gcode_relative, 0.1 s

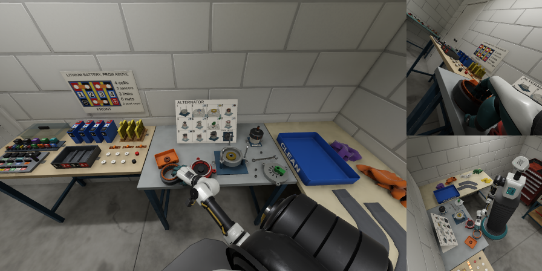R 487 -207 37, 54 15 -83, 80 21 56, 45, tips 15 16 124, 21 77 125, 4 77 125, -12 78 122, -28 80 109. Base. Head -37 41. Camera 58 -54 733, 60 -45 -66, -60 -80 0

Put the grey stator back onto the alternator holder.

G91 G1 X0.0 Y0.0 Z0.0 A0.0 B0.0 C0.0 S35.7
